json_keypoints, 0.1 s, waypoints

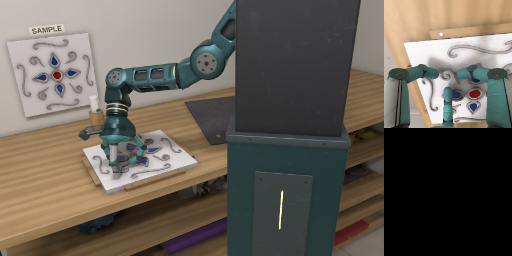R 1 443 29, 0 0 -100, 99 11 0, 39, tips 0 -28 137, 24 14 137, -24 14 136. Base. Camera -808 30 538, 89 22 -41, 22 -97 -4
{"arm": {"points": [1.8, 442.9, 149.1, -27.7, 440.2, 29.2, 30.7, 446.7, 29.1], "thumb": [0.0, -28.2, 136.7], "index": [23.8, 13.7, 136.9], "middle": [-23.7, 13.7, 136.2]}, "base": [0.0, 0.0, 0.000]}

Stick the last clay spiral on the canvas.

{"arm": {"points": [7.2, 441.6, 150.0, -25.1, 439.7, 30.1, 38.9, 444.6, 29.9], "thumb": [0.0, -32.2, 136.7], "index": [27.8, 15.7, 136.9], "middle": [-27.7, 15.7, 137.2]}, "base": [-0.2, 0.0, 0.000]}
